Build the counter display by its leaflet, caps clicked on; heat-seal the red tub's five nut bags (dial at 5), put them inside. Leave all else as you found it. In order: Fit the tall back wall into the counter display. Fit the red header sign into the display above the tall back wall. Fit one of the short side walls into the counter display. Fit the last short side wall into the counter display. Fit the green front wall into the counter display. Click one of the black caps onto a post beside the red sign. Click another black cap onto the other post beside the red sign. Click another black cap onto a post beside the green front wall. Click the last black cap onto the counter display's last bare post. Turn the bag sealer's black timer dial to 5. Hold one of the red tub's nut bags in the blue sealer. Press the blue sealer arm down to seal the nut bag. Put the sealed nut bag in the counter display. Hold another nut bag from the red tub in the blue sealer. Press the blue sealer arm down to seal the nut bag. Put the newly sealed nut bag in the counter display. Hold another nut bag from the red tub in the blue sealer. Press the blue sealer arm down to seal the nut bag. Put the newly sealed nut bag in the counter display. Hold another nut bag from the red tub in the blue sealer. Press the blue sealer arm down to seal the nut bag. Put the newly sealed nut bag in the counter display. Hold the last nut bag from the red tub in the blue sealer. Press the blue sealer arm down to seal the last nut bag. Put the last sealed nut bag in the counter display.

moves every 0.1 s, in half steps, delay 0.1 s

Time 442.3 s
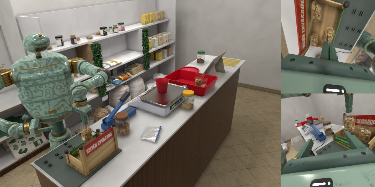C526 R355687537595504530530500404100e245639520 L408680519500600500421500561002e430632588

hold
hold
hold
hold
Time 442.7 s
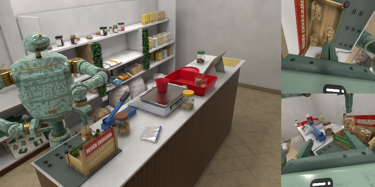C526 R355687537595504530530500404100e245639520 L408680519500600500421500561002e430632588

hold
hold
hold
hold
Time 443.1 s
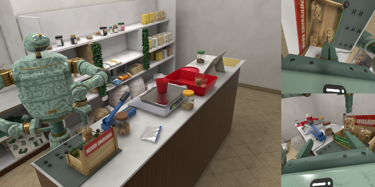C526 R355687537595504530530500404100e245639520 L408680519500600500421500561002e430632588

hold
hold
hold
hold
